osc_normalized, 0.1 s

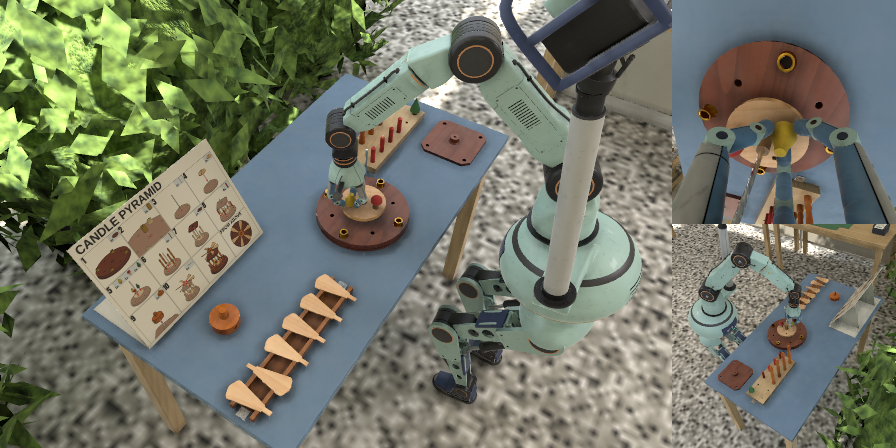R 433 176 88, -7 -9 -99, 97 -22 -5, 26, tips 0 -21 146, 18 10 146, -18 11 146. Base. Camera -79 1065 1186, 34 -55 -76, -84 -54 1

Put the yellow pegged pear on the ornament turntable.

[0.000, 0.000, -0.006, 0.000, 0.000, 0.000, 0.85, 0.000, 0.000, 0.000, 0.000, 0.000, 0.000, 0.000, 0.000, 0.000, 0.000, 0.000, 0.000]
